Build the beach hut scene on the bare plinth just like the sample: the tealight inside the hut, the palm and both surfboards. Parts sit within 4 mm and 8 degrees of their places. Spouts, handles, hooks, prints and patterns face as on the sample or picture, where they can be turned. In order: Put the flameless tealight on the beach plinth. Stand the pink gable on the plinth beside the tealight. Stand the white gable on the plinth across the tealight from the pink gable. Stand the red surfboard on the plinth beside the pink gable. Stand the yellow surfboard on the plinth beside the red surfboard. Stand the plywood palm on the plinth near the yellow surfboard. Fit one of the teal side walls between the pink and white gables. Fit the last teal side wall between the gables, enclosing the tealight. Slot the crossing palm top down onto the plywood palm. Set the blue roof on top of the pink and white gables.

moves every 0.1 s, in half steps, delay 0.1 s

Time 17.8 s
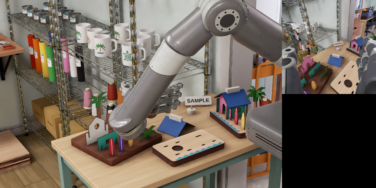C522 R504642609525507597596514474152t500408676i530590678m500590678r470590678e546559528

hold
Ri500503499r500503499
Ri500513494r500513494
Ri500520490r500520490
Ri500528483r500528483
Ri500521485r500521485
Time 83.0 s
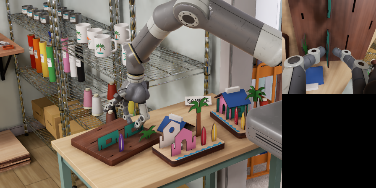C522 R488689648492599509431488572016t500479676i530624657m500519678r470624657e536566572

R503504500t500504500m500496500
Rt500504500m500496500
Rt500504500m500496500
Rt500504500m500496500
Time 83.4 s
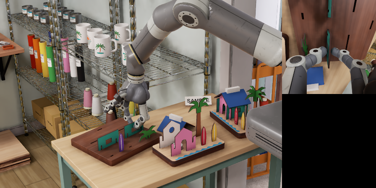C522 R488690648492599509431488572007t500484676i530624657m500514678r470624657e536566572

Rt500504500m500496500
Rt500504500m500495500
Rt500501500m500499500
Rt500508497i500498502m500486494r500498502
Rt500517491i500493506m500473485r500494505
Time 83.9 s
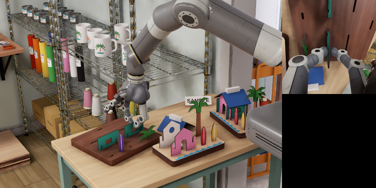C522 R488689648492599509431488572000t500487676i530624658m500510678r470624657e536566572

Rt500524487m500463477r500493506
R500498500i500492506m500465478r500492506
R500492500t500524487i500492506m500464478r500492506
R500484500i500492506r500492506
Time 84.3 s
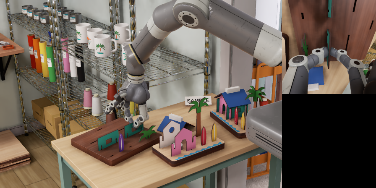C522 R488689648492599509431488572000t500488675i530616664m500509677r470616664e537565572

R503466500500498500500i500492505r500492505e506486489
R504448498i500492505r500492505
R506432495500494500500i500492505r500492505
R516422492500488500500i500492504r500492505
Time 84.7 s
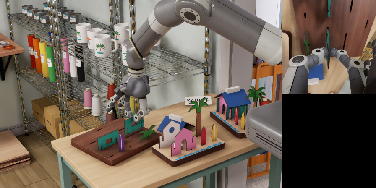C522 R489680648491599509430488571000t500489675i530606671m500509677r470606670e540559569

R527418488500478500500
R536422482498472499500
R540434480498468499500i500495502
R541450478500464497500e550450493
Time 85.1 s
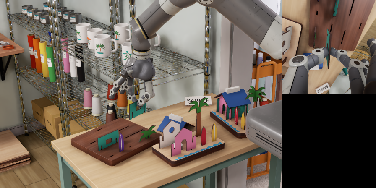C522 R496661644489599507417487554000t500489675i530598675m500509677r470600675e552545567

R542472477501464498500e545460494
R542488477500464500500e542466501
R544496478498464499500
R544498481498466499500
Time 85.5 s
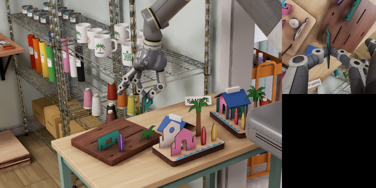C522 R504657639488599504406487532000t500489675i530595676m500509677r470600675e562537567

R543500480498466499500
R542500477500466497500
R544500478501466498500
R542500477500464500500
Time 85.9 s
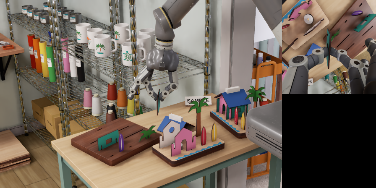C522 R515657634488599501401488503000t500489675i530595676m500509677r470600675e571531569

R544498478498464499500
R542498477498466499500
R541500478500466500500
R541502478500466500500
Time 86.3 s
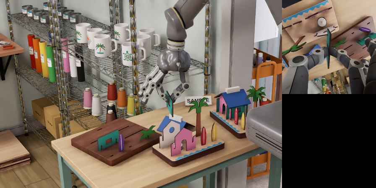C522 R525657629488599497404487476000t500489675i530595676m500509677r470600675e580526570

R543510480498466499500
R541520478498468499500
R535536484500472500500
R525548486500478500500e480510507
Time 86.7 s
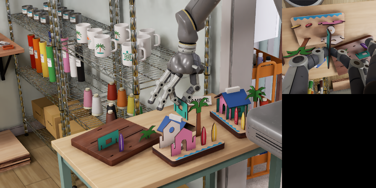C522 R534662624489599494413487453000t500489675i530595676m500509677r470600675e585525572

R516554492501488498500
R508550496501494498500
R504534498
R503518500
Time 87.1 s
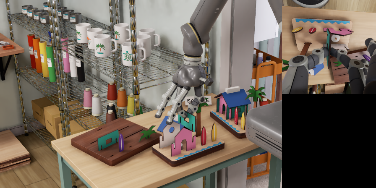C522 R536672623490599494416488447000t500489675i530595676m500509677r470600675e578528574

R500506500
hold
hold
hold
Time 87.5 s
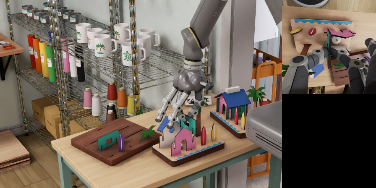C522 R536673623490599494416488447000t500489675i530595676m500509677r470600675e578528575

R498502499
R497504500
R497506500
R496506499
R498504499
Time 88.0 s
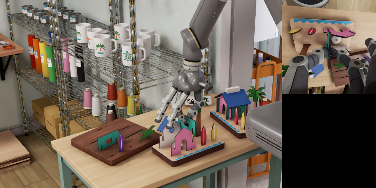C522 R535674623490599494416488447000t500489675i530595676m500509677r470600675e576529575

R500504500
hold
R500504500
R500510500
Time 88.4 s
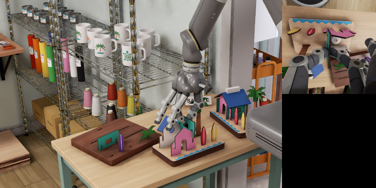C522 R535675623490599494416488447000t500489675i530595676m500509677r470600675e576529575

R500516500
R500520500
R501526498
R500530500500502500500
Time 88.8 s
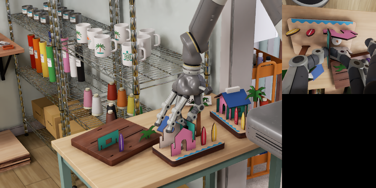C522 R535678623490599494416488447000t500489675i530595676m500509677r470600675e573531577

R498530499
R498530499
R499532502
R499530502
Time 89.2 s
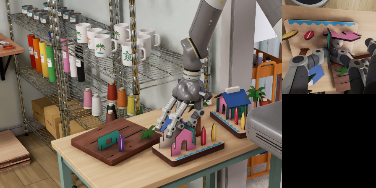C522 R535684623490599494415488448000t500489674i530595676m500509677r470600675e570534580

R500524500
R500518503500500500500
hold
R499510502
